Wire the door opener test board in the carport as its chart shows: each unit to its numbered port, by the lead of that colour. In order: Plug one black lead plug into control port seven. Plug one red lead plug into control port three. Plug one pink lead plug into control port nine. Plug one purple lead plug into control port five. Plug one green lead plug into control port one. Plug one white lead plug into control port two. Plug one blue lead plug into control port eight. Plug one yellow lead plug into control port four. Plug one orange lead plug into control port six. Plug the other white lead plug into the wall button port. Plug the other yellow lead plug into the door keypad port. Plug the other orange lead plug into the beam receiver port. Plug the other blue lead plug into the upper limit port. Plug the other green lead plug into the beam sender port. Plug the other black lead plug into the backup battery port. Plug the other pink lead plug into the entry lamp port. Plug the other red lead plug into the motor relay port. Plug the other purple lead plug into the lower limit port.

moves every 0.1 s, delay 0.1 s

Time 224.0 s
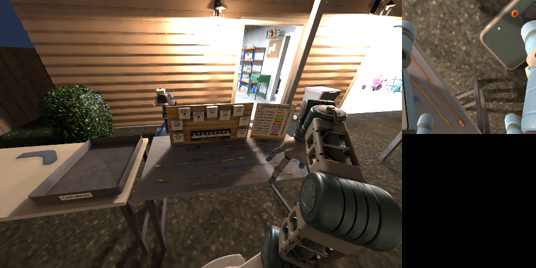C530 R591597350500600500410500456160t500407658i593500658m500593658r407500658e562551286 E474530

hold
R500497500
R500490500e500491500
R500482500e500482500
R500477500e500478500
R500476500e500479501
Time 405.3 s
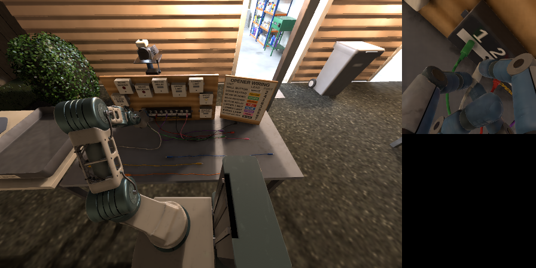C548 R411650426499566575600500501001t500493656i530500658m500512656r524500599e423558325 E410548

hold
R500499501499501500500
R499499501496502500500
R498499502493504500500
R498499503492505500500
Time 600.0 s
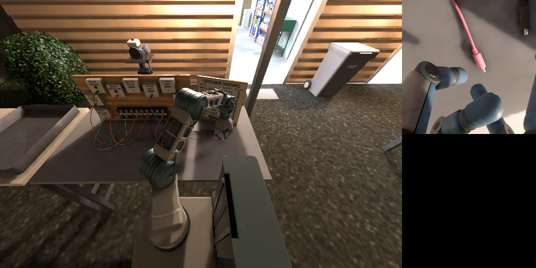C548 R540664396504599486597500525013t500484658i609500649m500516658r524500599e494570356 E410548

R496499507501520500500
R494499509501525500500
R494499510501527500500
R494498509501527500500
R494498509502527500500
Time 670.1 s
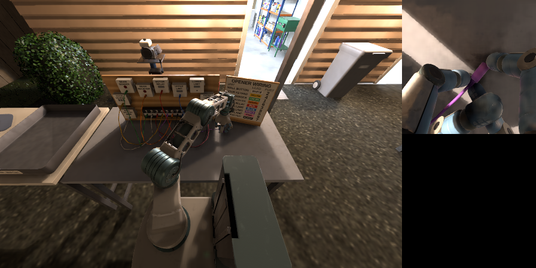C548 R538672421495600500494500400003t500489657i543500657m500511656r524500599e503586365 E410548

Rt500507497
Rm500494497
Ri499500501
Rt500505497
hold
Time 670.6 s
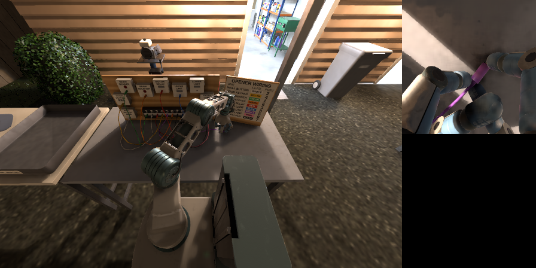C548 R538672421495600500494500400002t500492657i543500657m500512656r524500599e503586365 E410548

hold
R500497500
R500493500i500500499
R500488500
R500484500
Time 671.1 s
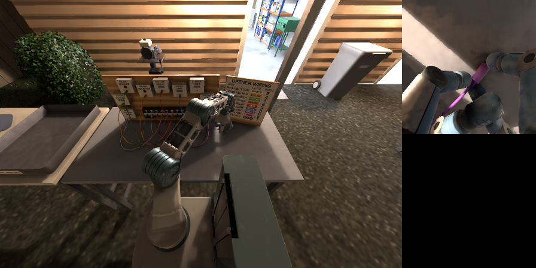C548 R538671421495600500494499400002t500492657i543500658m500512656r524500599e502586364 E410548

R500485500
R500490499
R500495500
hold
hold
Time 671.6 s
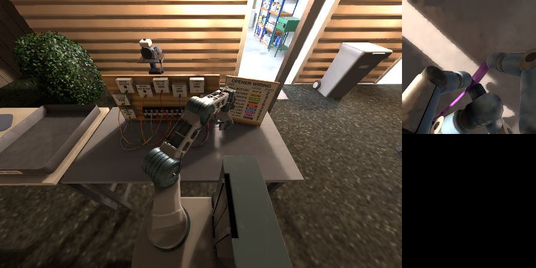C548 R538665421495600500494500400002t500492657i543500657m500512656r524500599e502583363 E410548

hold
Ri492500501
hold
Ri492500501
Ri491500500
Ri490500499
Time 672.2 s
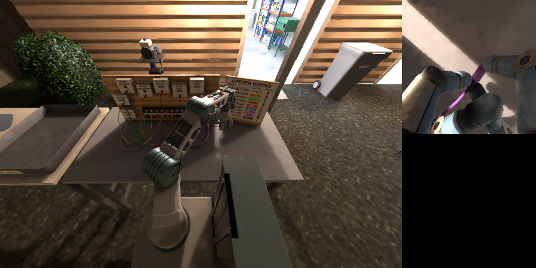C548 R538665421495600500494500400002t500492657i537500658m500512656r524500599e502583363 E410548

Ri489500498
hold
hold
hold
Ri500500501
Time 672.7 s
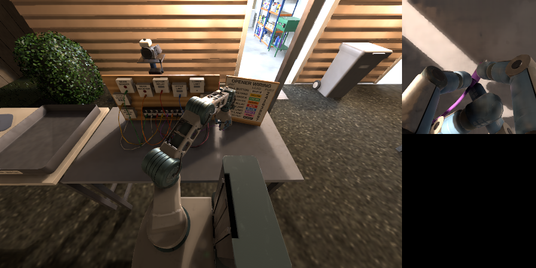C548 R538665421495600500494500400002t500492657i526500657m500512656r524500599e502583363 E410548

hold
hold
hold
hold
hold
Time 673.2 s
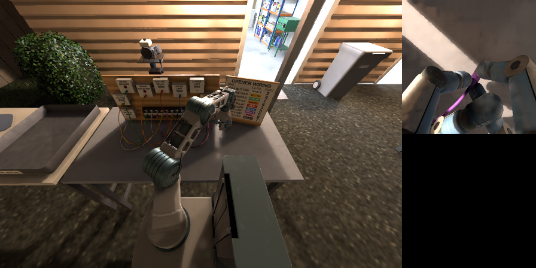C548 R538665421495600500494500400002t500492657i526500658m500512656r524500599e502583363 E410548

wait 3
R501495496500500499500
R503489490500499498500
R504481482500497497500
R504476474500496497500
R500480466500494497500
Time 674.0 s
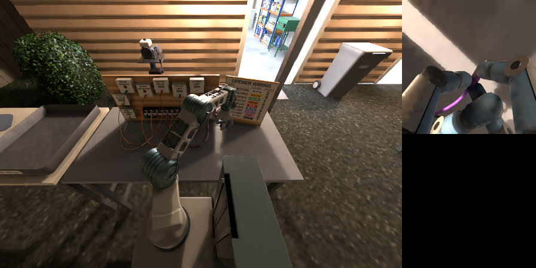C548 R540659416498600500496500400002t500492657i526500658m500512656r524500599e499579360 E410548

R496488460500492497500
R492494458499491497500
R490497458499491498500
R490499458499490499500
R490499458499490499500
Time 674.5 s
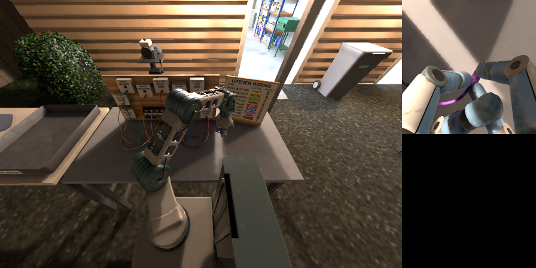C548 R537654394503600501512501401002t500492657i526500658m500512656r524500599e489565347 E410548

R487499458500490498500
R484499460500490498500
R478498464500490498500
R473498468500490498500
R468498471499490498500
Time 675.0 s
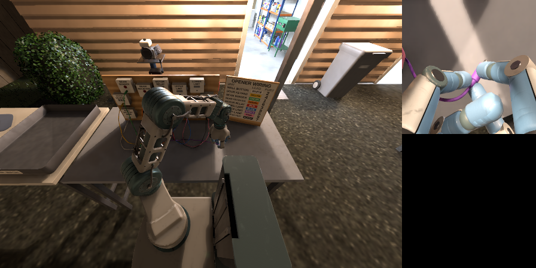C548 R528654373506600503531501405002t500492657i526500658m500512656r524500599e476556332 E410548

R465498474499490498500
R465498475500489499500
R465498475501489499500
R464497476501490498500
R463497477500490498500
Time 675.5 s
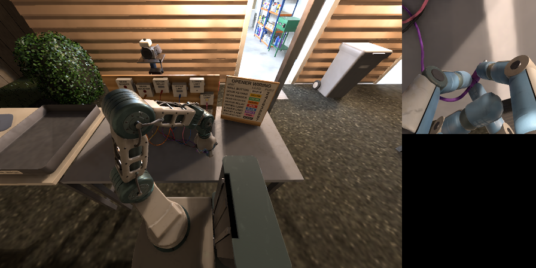C548 R509653359509599506549501413002t500492657i526500658m500512656r524500599e459549317 E410548

R462495481501488498500
R461493486502487497500
R459490492502486497500
R458488497503486497500
R459487499503486496500
